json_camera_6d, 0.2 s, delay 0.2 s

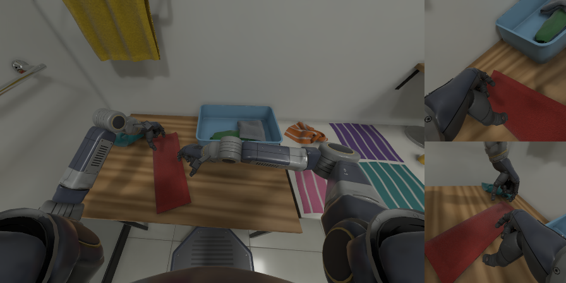R -109 100 574, -37 70 61, -66 -66 36, 46, tips 15 5 124, 15 88 125, 6 43 74, -10 40 66, -22 39 59. L -244 0 651, 13 70 70, -24 71 -66, 45, tips 15 -5 124, 15 -88 125, 6 -43 75, -10 -40 66, -21 -39 60. Base. Head 0 52. Camera 615, 0 -61 -79
{"right": {"position": [-0.109, 0.100, 0.574], "rotation": [-0.653, 0.266, -0.709, -0.659, -0.660, 0.360], "gripper": 0.046, "thumb": [0.015, 0.005, 0.124], "index": [0.015, 0.088, 0.125], "middle": [0.006, 0.043, 0.074], "ring": [-0.010, 0.040, 0.066], "little": [-0.022, 0.039, 0.059]}, "left": {"position": [-0.244, 0.000, 0.651], "rotation": [0.961, 0.086, -0.262, -0.243, 0.710, -0.661], "gripper": 0.045, "thumb": [0.015, -0.005, 0.124], "index": [0.015, -0.088, 0.125], "middle": [0.006, -0.043, 0.075], "ring": [-0.010, -0.040, 0.066], "little": [-0.021, -0.039, 0.060]}, "base": [0.000, 0.000, 0.000], "head": [0.000, 0.908]}

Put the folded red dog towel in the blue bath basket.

{"right": {"position": [-0.129, 0.084, 0.600], "rotation": [-0.771, 0.139, -0.621, -0.505, -0.728, 0.464], "gripper": 0.054, "thumb": [0.015, 0.000, 0.124], "index": [0.015, 0.094, 0.125], "middle": [0.006, 0.043, 0.074], "ring": [-0.010, 0.040, 0.065], "little": [-0.021, 0.039, 0.059]}, "left": {"position": [-0.249, 0.035, 0.638], "rotation": [0.966, -0.147, -0.212, -0.021, 0.773, -0.634], "gripper": 0.053, "thumb": [0.015, 0.000, 0.124], "index": [0.015, -0.094, 0.125], "middle": [0.006, -0.043, 0.075], "ring": [-0.010, -0.040, 0.066], "little": [-0.021, -0.039, 0.060]}, "base": [0.000, 0.000, 0.000], "head": [0.001, 0.908]}
